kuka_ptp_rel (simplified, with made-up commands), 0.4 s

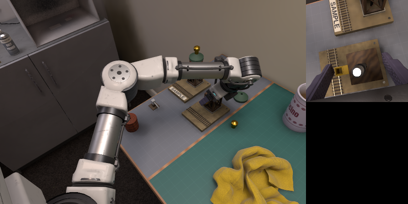R joints -48 106 102 85 -82 -96 58, 817 178 85, 2 49 -87, 100 -4 0, 87. Torso joints 687. Base. Camera 335 -157 699, 36 57 -74, 77 -63 -10

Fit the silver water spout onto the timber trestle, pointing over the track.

PTP_REL {A1 0.18, A2 0.50, A3 -0.78, A4 0.08, A5 -0.64, A6 -0.73, A7 -0.07}
GRIP(93.6)
